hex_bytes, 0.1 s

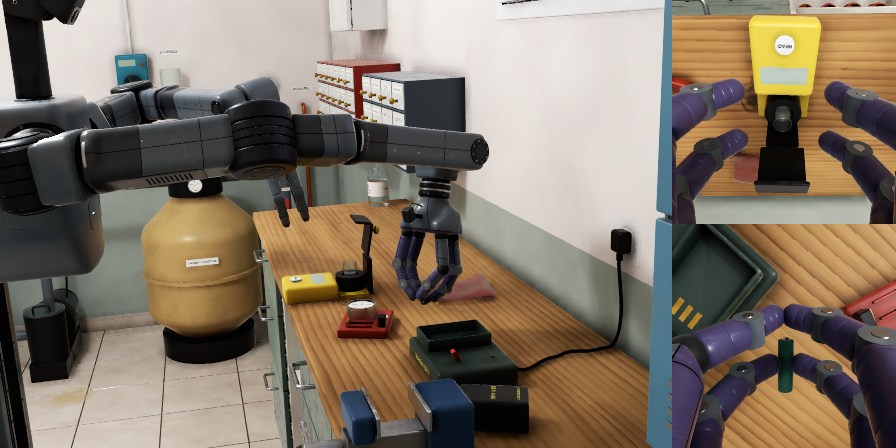R 139 477 1419, -16 96 -24, -80 2 60, 0, tips 22 -8 175, 22 8 176, -22 14 176, -22 -12 176. L -116 378 1722, 22 97 3, -15 0 99, 59, tips 22 39 176, 22 -39 176, -22 -39 176, -22 40 176. Camera 578, -1 23 97, 100 5 0

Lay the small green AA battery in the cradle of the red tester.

8468AB82577C80E967FFF8008008008008008008008008008008008008008008008008008009AE800800800800800800800800800800800800
